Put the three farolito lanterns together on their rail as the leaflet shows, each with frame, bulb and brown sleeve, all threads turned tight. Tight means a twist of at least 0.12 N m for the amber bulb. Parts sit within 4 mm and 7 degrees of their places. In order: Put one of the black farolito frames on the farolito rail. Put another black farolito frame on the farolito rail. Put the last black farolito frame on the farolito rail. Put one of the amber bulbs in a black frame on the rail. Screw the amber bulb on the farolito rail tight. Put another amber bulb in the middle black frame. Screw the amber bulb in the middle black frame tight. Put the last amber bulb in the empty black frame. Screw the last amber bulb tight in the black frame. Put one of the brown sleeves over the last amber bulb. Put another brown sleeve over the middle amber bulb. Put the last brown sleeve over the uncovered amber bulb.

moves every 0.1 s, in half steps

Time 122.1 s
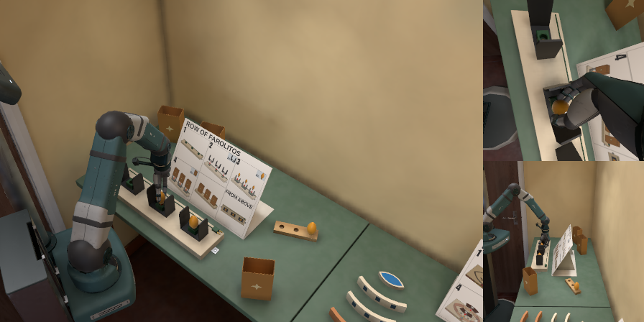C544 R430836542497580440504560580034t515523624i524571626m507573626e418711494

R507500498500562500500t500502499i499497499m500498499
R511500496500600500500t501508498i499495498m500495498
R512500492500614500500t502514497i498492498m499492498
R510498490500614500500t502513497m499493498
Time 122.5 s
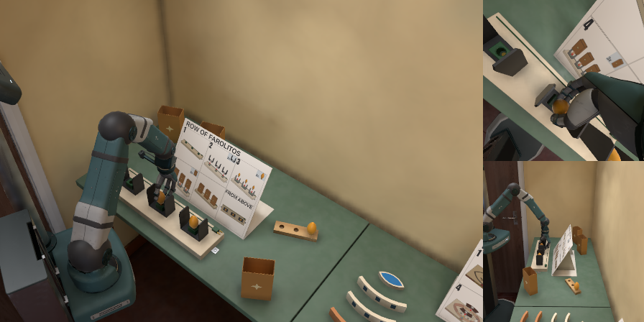C544 R430837542464580452548560564032t515524624i524570626m507572625e420710492

R509498489500614500500t501514497i499491498m499493498
R507498488500594500500m500492498
R505498491500550500500
hold
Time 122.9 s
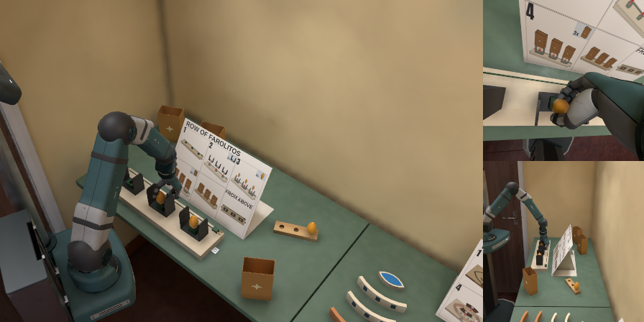C544 R431837542443580483577560524031t516524624i525570626m506572625e421708489

hold
R500498497499500502500t500511497i498493498m500494498
R500498497499494502500t500504499i499497499m500498499
R499498502500456500500t500499500i500501500m500501500
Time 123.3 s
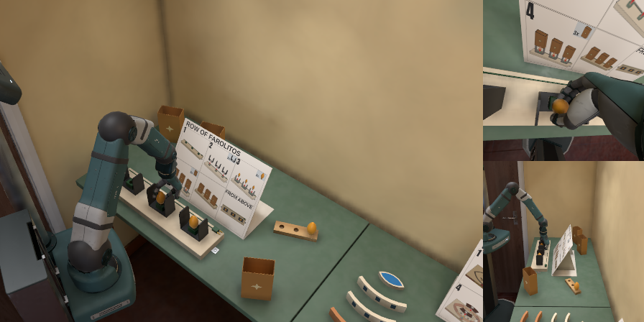C544 R431837541443580480575560526033t517524624i525571626m506572625e421708489

R496498505500412500500t500497500i500503500m500503500
R492498507500390500500t499496500i500503500m500503500
R489500507500384500500
R488500506500384500500
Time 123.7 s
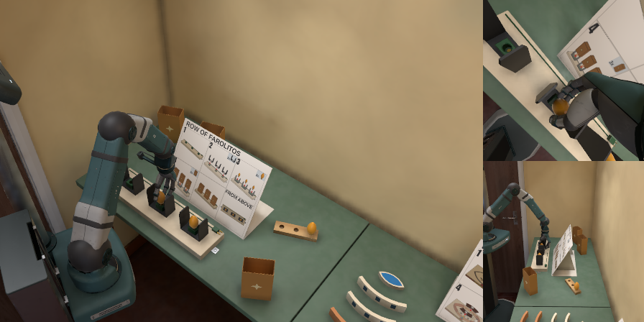C544 R430836542474580446535560572040t516520624i525574626m506575625e420710492

R489500504500392500500t499505500i499494500m500495500
R493500502500430500500t499505500
R500500500500480500500i499494500m500498500
R505500497500542500500i499498499m500499499
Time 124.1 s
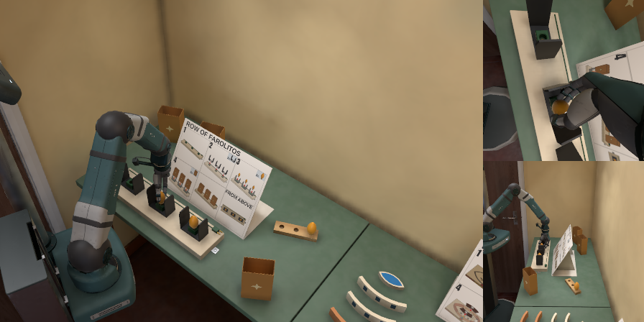C544 R430837542495580440507560580034t516523624i524571626m506573626e418711494

R509500495500590500500t500508499i499495499m500496499
R512500494500612500500t501514497i499492498m500492498
R512500492500618500500t501514497i499491498m500491498
R509498489500618500500t501515496i498490497m499491497
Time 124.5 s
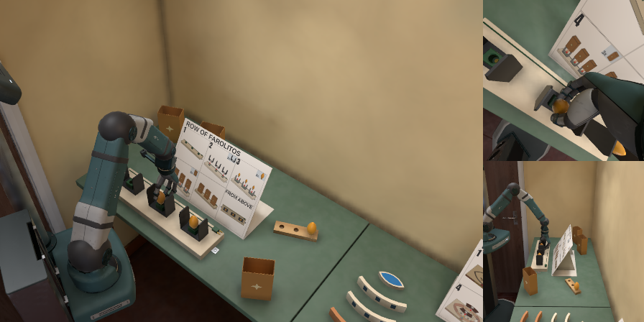C544 R430837542454580461561560552032t515525624i525570626m507573625e420710491

R508498486500610500500t501511497i499493498m500493498
R506498489499572502500t500503500i499498500m500498500
R502498494499524502500t499498500i500501500m500501500
R500498500499462502500t499496500i500503500m500503500
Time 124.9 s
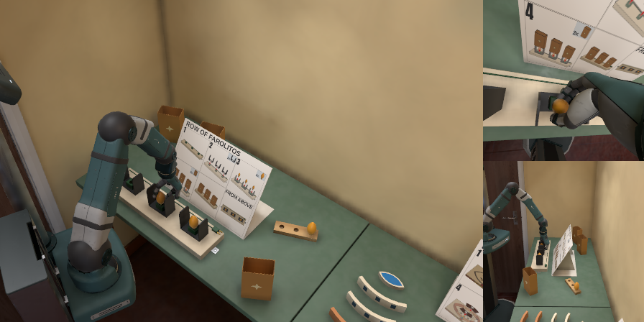C544 R431837542443580481576560526035t516523624i525572626m507574626e421708489

R496500505500412500500m500503500
R492500507500388500500
R489500507500384500500m500499500
R489500507500384500500
